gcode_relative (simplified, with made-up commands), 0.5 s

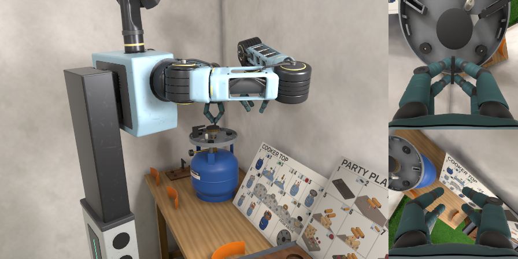R 461 -118 1161, 25 11 -96, 42 -91 0, 32, tips 19 -24 131, 19 24 131, -19 24 131, -19 -24 131. L 501 187 1040, 0 -1 -100, -72 69 0, 0, tips 19 8 130, 19 -8 131, -19 -9 130, -19 7 131. Base. Camera -391 -957 1466, 53 79 -31, 82 -57 -5

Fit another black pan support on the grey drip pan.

T1 G91 G1 X0.0 Y0.1 Z0.4 A0.0 B0.0 C0.0 S31.2
T2 G91 G1 X0.0 Y-0.1 Z-0.6 A0.0 B0.0 C0.0 S0.0
T2 M100 (thumb) 0.0 14.2 6.2
T2 M100 (index) 1.0 -22.8 13.9
T2 M100 (middle) 1.0 -22.9 14.0
T2 M100 (ring) 1.0 23.0 13.0
